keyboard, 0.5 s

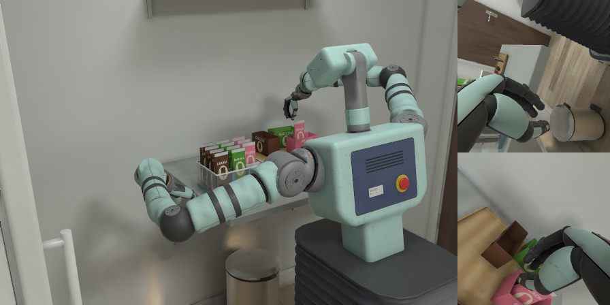R 238 505 1863, -4 100 6, -49 -8 87, 13, tips 12 26 104, 20 52 105, 5 52 105. L -156 680 1389, -2 93 36, -96 8 -27, 13, tips 12 -27 104, 21 -53 105, 5 -52 105. Base. Camera 701, -1 33 94, 100 2 0

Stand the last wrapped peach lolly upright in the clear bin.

R> d41 f13 w56 e1
